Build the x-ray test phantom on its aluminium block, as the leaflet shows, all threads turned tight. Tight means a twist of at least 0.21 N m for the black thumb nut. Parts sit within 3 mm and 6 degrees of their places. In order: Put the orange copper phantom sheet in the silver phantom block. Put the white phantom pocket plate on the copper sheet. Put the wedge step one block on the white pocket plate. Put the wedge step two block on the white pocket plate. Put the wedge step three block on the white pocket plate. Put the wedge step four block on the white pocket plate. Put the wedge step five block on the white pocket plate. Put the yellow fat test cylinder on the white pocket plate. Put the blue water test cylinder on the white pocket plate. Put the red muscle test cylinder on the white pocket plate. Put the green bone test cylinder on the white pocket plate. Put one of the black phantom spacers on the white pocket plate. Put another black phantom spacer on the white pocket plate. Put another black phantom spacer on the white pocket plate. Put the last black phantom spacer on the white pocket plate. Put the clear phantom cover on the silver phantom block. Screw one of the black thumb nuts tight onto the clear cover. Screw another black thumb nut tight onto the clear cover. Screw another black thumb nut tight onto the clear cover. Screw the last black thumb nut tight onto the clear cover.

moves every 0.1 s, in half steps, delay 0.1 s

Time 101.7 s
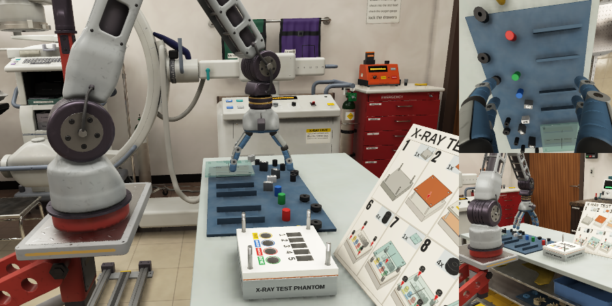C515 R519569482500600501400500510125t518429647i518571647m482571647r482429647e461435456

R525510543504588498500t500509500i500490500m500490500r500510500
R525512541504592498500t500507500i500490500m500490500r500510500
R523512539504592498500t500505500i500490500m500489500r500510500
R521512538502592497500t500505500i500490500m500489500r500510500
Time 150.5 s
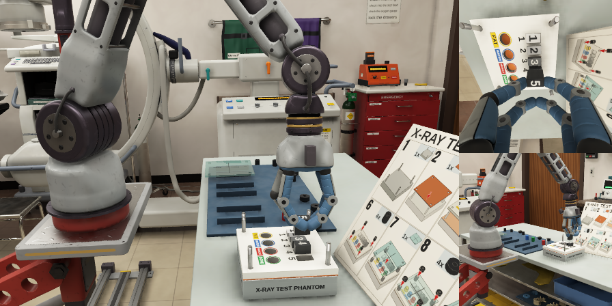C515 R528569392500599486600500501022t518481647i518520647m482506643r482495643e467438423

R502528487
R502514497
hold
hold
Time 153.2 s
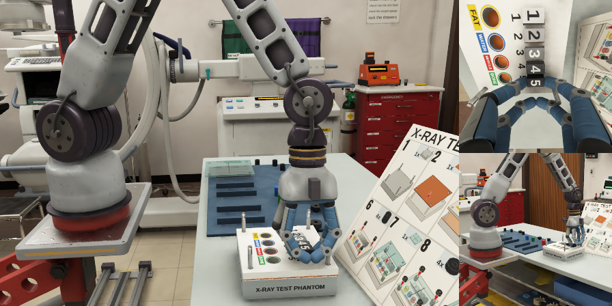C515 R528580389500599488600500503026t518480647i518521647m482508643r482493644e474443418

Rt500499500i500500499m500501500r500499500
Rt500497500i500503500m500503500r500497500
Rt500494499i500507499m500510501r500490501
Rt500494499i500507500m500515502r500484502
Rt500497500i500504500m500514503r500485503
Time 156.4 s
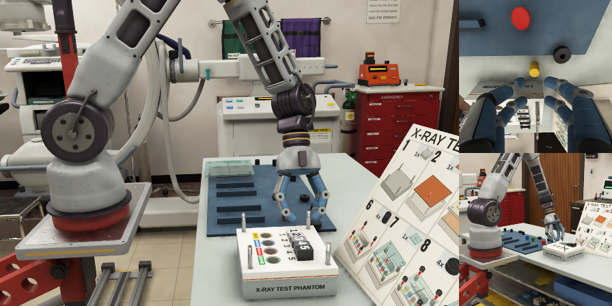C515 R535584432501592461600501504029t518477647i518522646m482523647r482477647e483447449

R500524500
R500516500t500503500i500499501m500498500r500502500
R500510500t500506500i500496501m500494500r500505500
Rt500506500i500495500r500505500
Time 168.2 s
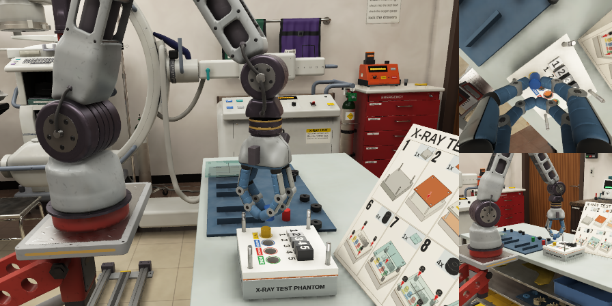C515 R513571410500600500585500447014t518484646i518515647m482506643r482494643e458433429

R496534465
R500530490
hold
R500504500
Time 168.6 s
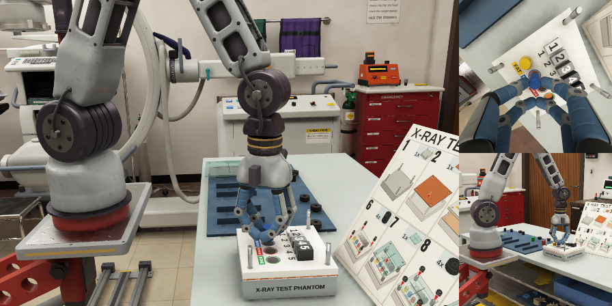C515 R512577403499600500588500452014t518484646i518515647m482506643r482494643e462436423

hold
hold
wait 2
R500500500501498498500
R500500503t500513495i500484493
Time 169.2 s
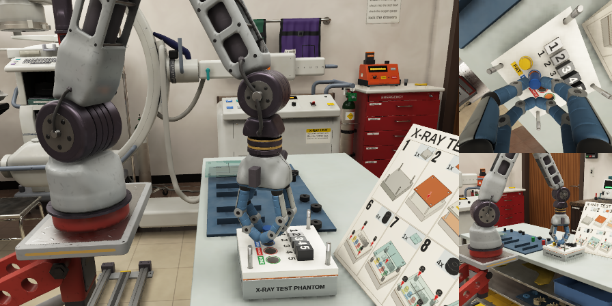C515 R512577403499600500588500452014t518484646i518515647m482506643r482494643e463436423

R500502503503500500500
R500508500
R498512496
R498512496
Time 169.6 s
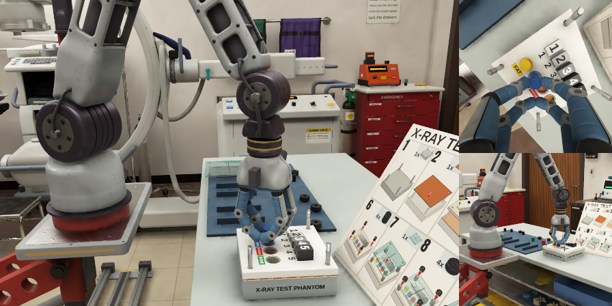C515 R512578403500600501588501452014t518485646i518515647m482506643r482494643e463436422

R500510500
R502510504
R502508507
hold
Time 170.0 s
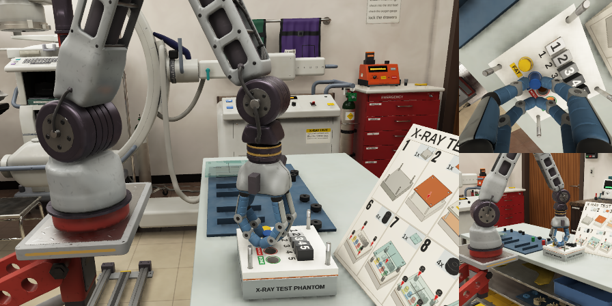C515 R512580403500600501588501452014t518485646i518515647m482506643r482494643e465437422

hold
hold
R500502500
R500506500t500509496i500487495m500494497r500506497
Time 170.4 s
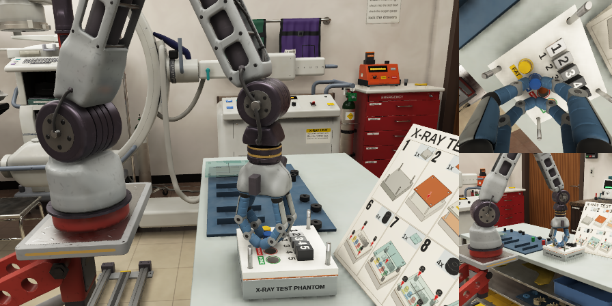C515 R512580404500600501588501452014t518485646i518515647m482506643r482494643e465437422

R500506500t500503499i500495499m500498499r500502499
R500504500t500499500i500501500m500501500r500499500
R500502500
Rt500499500m500501500r500499500
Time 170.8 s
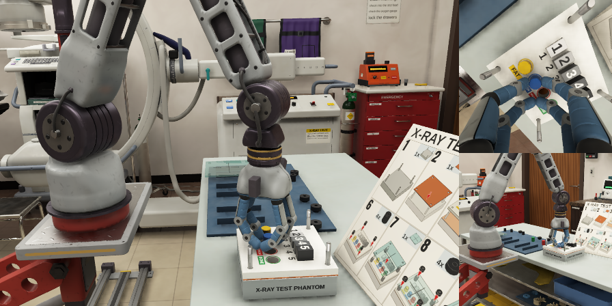C515 R512581404500600501588501452017t518483647i518517647m482507644r482493644e466438421

Ri500501500m500501500r500499500
Rt500497500i500503500m500503500r500497500
Rt500493500i500507500m500510501r500490501
Rt500494500i500505500m500512502r500488502
Rt500498500m500510502r500490502
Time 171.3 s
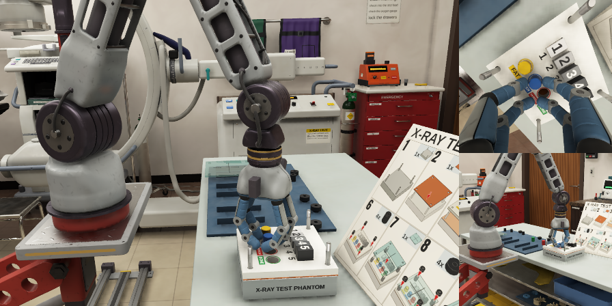C515 R512581404500600501588501452024t518479647i518520647m482511644r482489644e466438421

R500498500m500506502r500494502
R500480500m500504501
R500458503r500498501
R506452519
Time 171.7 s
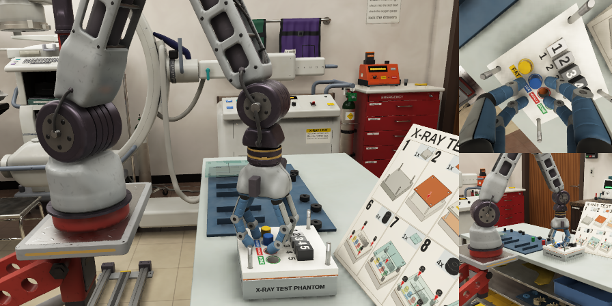C515 R512580404500600501588501452029t518477647i518523647m482521646r482479646e465437422

R516464542497500500500r500499500
R527486575495500504500
R535504603492498504500
R543518624492498504500
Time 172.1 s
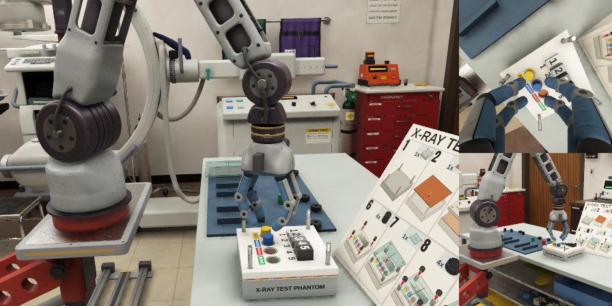C515 R515573412499600499588500452029t518477647i518523647m482522646r482478647e461434428

R547522632492498504500
R544528625492500504500
R540528614492500504500
R531524590495500504500
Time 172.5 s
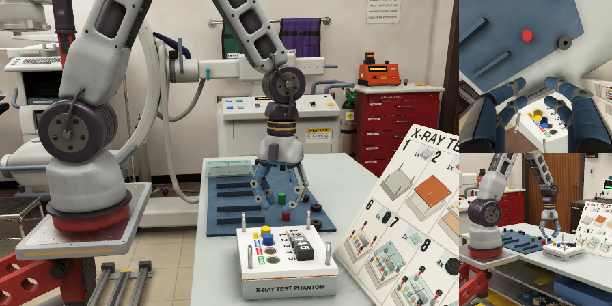C515 R524577437496600492588500453029t518477647i518523647m482522646r482478647e470438441

R522522564
R512516534500500500500
hold
R502502501
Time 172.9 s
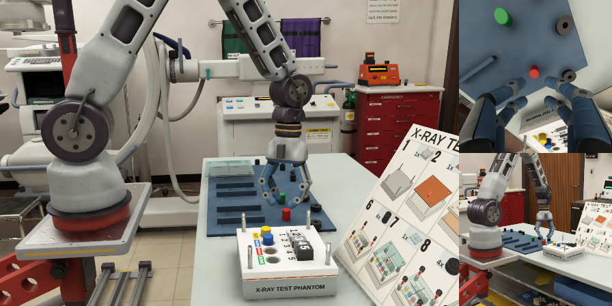C515 R529582451494599489588500453029t518477647i518523647m482522646r482478647e477443449

hold
hold
hold
hold
R497514500500498500500
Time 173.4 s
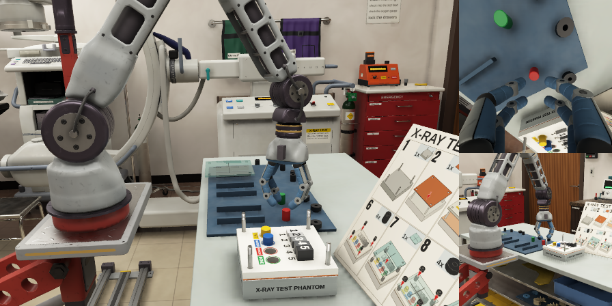C515 R529582451494599489588500453029t518477647i518523647m482522646r482478647e478443449

R497528500
R499532502
R500526500
R500518500
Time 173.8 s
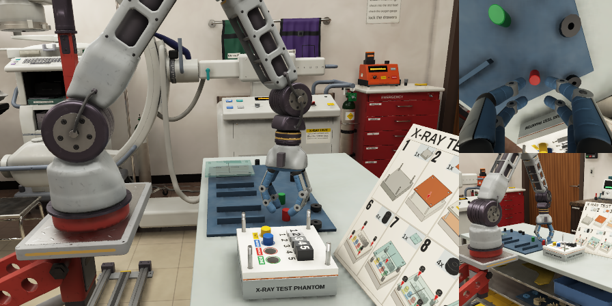C515 R529587452495599489589500454029t518477647i518523647m482522646r482478647e481445450

R500512500t500502500i500497500m500499500r500502500
R500506500t500505500i500494500m500495500r500505500
R500506500t500505500r500505500
Rt500505500i500494500m500495500r500505500
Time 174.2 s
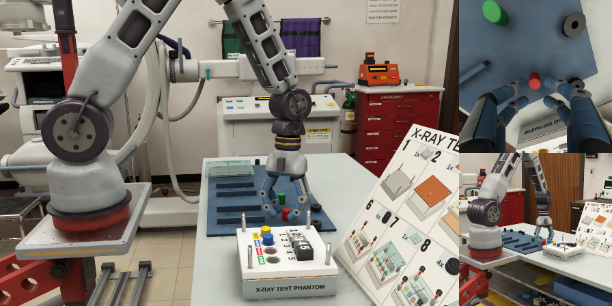C515 R529589451495599489589500454023t518481647i518519647m482520647r482481647e483446450

Rt500505500i500494500m500495500r500505500
Rt500501500i500494499m500495500r500505500
Ri500499499m500495500r500505500
Rm500495500r500505500
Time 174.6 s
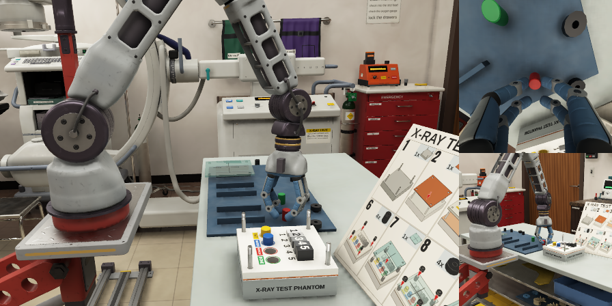C515 R529590451495599489589500454017t518483647i518516648m482514647r482486647e483447450

Rt500505498i500494498m500497499r500504498
Rt500509497i500487496m500492496r500508496
Rt500513495i500481492m500487493r500513493
Rt500513495i500481492
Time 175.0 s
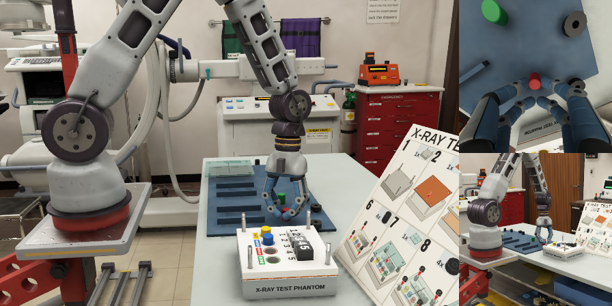C515 R529590451495599489589500454015t518484647i518515647m482508644r482493644e483447450

R500498500r500509496
R496480489
R491460471
R482450437502502497500
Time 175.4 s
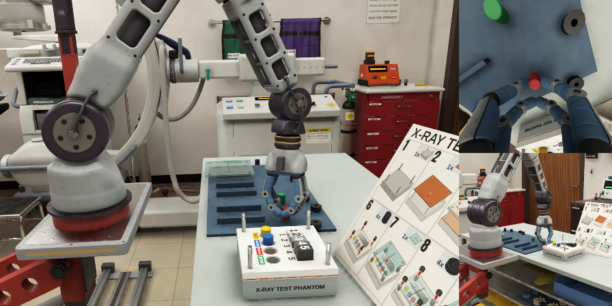C515 R529588451494599489589500454014t518484647i518514647m482506643r482495643e482446450

R473454403505502496500
R463458375507502498500
R462464367507500498500
R461466361505500496500
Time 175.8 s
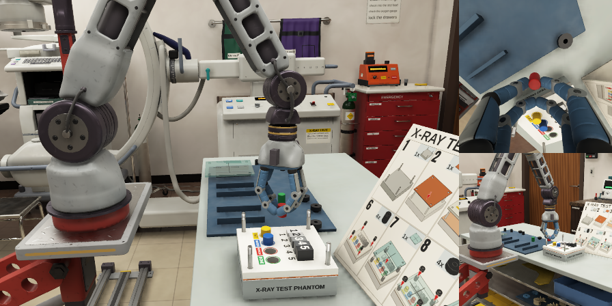C515 R522578430497600494588500453014t518484647i518514647m482506643r482495643e471439439

R460468363505502496500
R462478373505502496500
R468494392504500498500
R479514427503500500500
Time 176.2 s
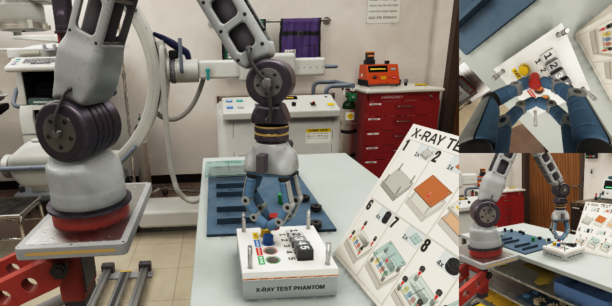C515 R514572403500600498588500452014t518484647i518514647m482506643r482495643e461435426

R490528460
R496526485
R498514496
hold
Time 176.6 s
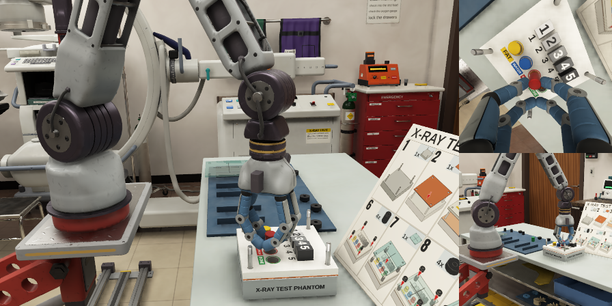C515 R512577396500600500588500452014t518484647i518514647m482506643r482495643e463436420

hold
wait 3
R502500501
R502502501501500498500
R502504501
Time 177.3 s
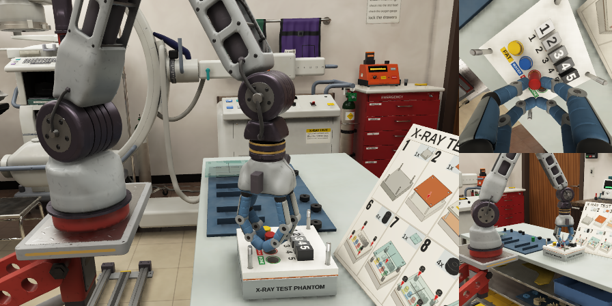C515 R512577396500600499588500452014t518484647i518514647m482506643r482495643e463437419

R500508500503500500500
R498510499
R498510496
R500510500
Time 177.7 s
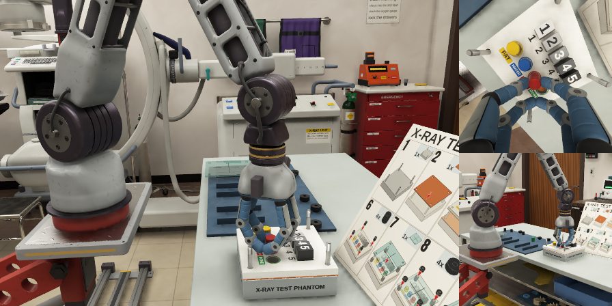C515 R512579396500600501588500452014t518484647i518514647m482506643r482495643e464437419

R502510504
R502508504
hold
R502502501
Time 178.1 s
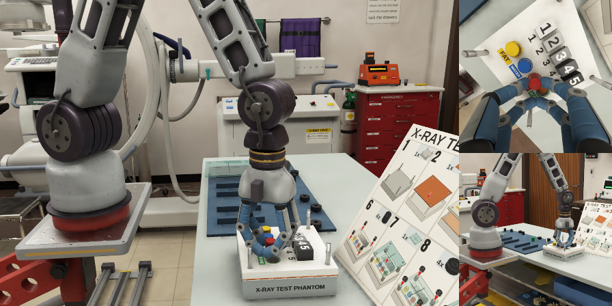C515 R512580396500600501588500452014t518484647i518514647m482506643r482495643e466438418

hold
hold
R500504500
R500506500t501510496i500486495m500494497r500506497
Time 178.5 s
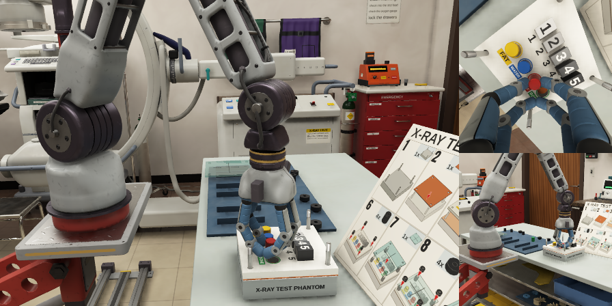C515 R512580396500600501588500452014t518484647i518514647m482506643r482495643e466438418

R500506500t500503499i500495499m500498499r500502499
R500504500t500499500i500501500m500501500r500499500
hold
Rt500499500m500501500r500499500
